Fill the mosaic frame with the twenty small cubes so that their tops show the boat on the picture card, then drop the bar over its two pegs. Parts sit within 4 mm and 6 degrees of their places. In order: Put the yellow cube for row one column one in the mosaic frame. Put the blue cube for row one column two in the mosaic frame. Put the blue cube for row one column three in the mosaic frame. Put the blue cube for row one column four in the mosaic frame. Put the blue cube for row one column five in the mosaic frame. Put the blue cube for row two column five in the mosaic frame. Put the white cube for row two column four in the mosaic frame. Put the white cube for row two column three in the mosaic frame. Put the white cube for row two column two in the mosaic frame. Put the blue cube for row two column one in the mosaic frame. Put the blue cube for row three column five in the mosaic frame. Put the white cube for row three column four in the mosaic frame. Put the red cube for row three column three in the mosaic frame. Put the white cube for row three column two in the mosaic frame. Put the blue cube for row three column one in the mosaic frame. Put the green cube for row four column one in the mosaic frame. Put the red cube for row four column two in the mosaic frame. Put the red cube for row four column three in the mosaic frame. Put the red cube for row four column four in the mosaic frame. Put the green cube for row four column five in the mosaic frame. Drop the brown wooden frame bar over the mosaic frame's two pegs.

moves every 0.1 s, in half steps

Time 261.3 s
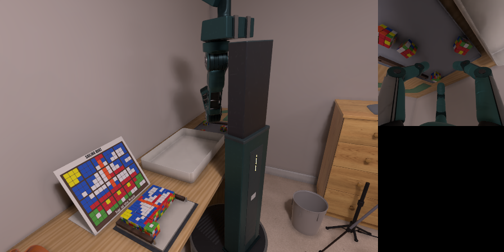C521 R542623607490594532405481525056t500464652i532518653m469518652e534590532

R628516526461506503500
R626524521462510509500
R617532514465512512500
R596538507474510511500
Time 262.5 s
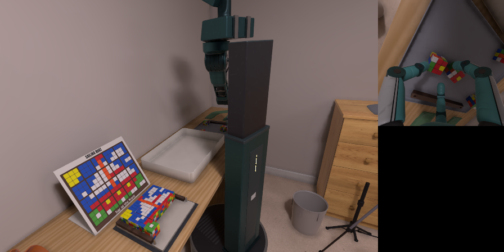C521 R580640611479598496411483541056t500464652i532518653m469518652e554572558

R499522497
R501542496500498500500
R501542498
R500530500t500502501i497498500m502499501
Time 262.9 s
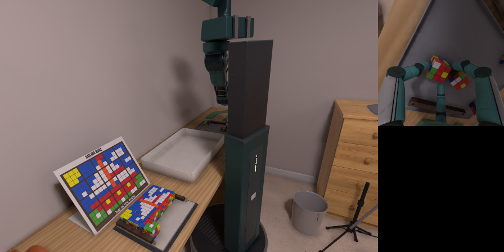C521 R580648610479598496410483541056t500464652i532518653m469518652e555571559

R500520500t500504501i495497500m504498501
R500510500t500504500m504498500
Rt500506500i496498500m505497500
Rt500504499i495497498m505497498
Rt500508497i489494496m511494496
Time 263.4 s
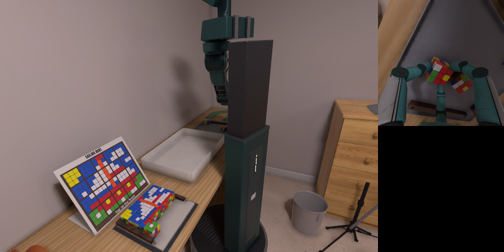C521 R580650610479598496410483541048t500468653i528516653m472516653e555570560

Rt500513495i483490493m517490493
R500496500
R500476500
R500454500t500511496
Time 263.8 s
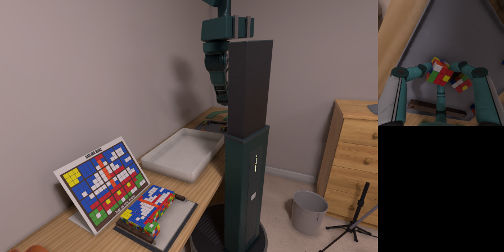C521 R580649610479598496410483541045t500470652i526515652m473516652e555571559

R494440498500498500500
R484434499502494501500
R452432500504482501500
R419436498508470502500
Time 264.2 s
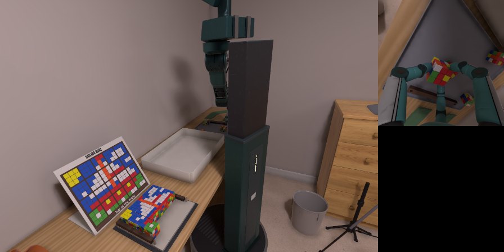C521 R575634610480598497408482535045t500470652i526515652m473516652e551576555

R392442491512460502500
R375448484514456502500
R371466476516460503500
R372486472520464504500
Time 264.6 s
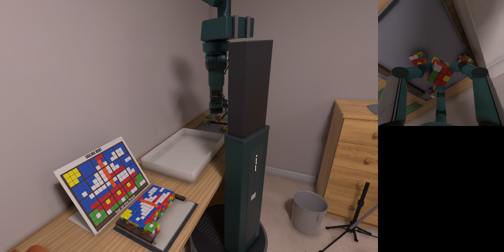C521 R549623607480598501402480504045t500470652i526515652m473516652e539584545

R377496465521472507500
R377496459522478509500
R380494454524486512500
R383496446524494516500
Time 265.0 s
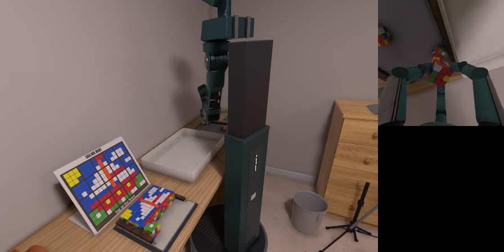C521 R523622599474596514404476483045t500470652i526515652m473516652e531591529

R385496439521502521500
R390496436517506526500
R394496429513510531500
R400496424508514536500
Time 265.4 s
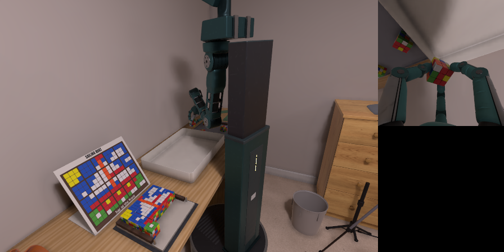C521 R498621585459587528409462483045t500470652i526515652m473516652e531595513

R404498417500518540500
R408498412492520539500
R412498405483520541500i484492493m517491493
R419500403477520541500i484492493m517491493
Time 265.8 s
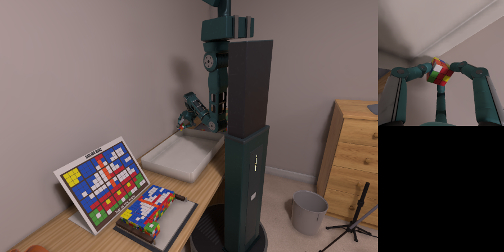C521 R477619566440573532422437497045t500470652i526515652m473516652e536595502

R427502397470522537500i484492493m517491493
R431502392463522532500i484492493m517492493
R439502388456522526500i484492493m517492493
R446502384452520518500i484492494m517492493
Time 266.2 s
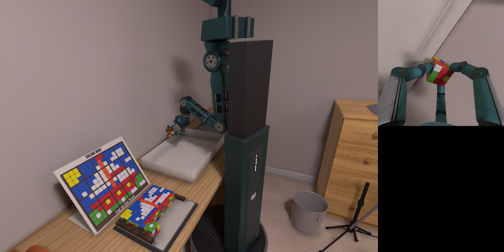C521 R463619546429565528439424522045t500470652i526515652m473516652e543595498

R451504382453520510500i484492494m517492493
R458504380451522501500i484492494m517492493
R465504378454522494500i484492494m517492493
R471506373458522487500i484492494m517492493
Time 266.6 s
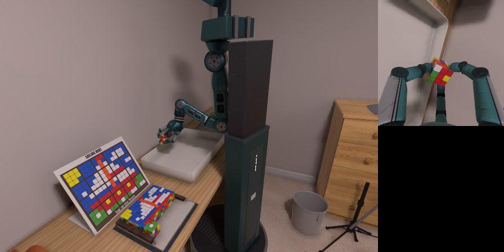C521 R453620516431570515450437560045t500470652i526515652m473516652e542595501

R478506371464520480500i484492494m517492493
R484506371470518476500i484493494m517492493
R490506371476516469500i484493494m517492493
R494506372483514467500i484493494m517492493
